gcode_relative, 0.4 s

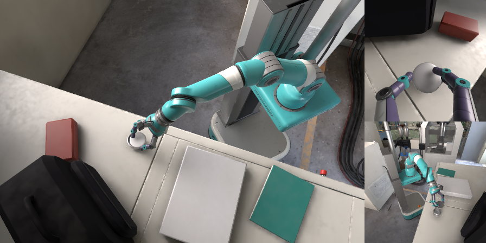R 23 -666 88, -1 -74 -68, -99 -10 12, 42, tips 0 -29 122, 10 20 121, -10 35 123. Camera 332 -645 909, -35 16 -92, 43 90 -1

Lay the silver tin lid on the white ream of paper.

G91 G1 X8.9 Y4.1 Z0.8 A0.0 B0.0 C0.0 S27.1
